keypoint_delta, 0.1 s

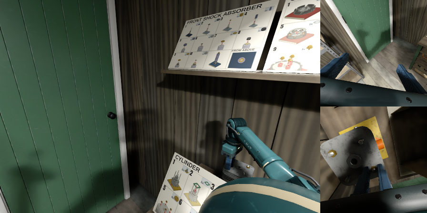R 329 464 565, 0 100 0, -78 0 -62, 19. L -468 195 -46, -20 53 83, 91 41 -5, 110. Base. Head -50 17. Camera 693, 0 29 96, 100 0 0

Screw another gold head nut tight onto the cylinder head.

R500500499508500508492500496 L500500500
